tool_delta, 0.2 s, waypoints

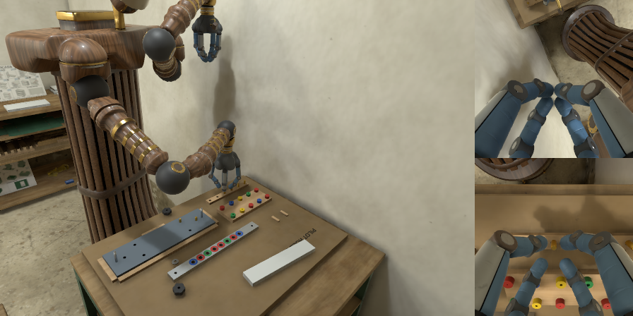R -25 783 1220, 0 100 -1, 100 0 -2, 33, tips 0 -26 179, 26 0 179, 0 26 179, -26 0 179. L -126 245 1445, 0 100 0, -40 0 -92, 10, tips 0 15 179, 14 0 178, 0 -15 179, -14 1 178. Base. Camera 867, 2 46 89, 100 -4 0

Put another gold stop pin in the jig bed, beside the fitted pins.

R499500500500501499500t500500500i500500500m500500500r500500500 L500499500500500500499i500500500m500500500r500500500 B500500500
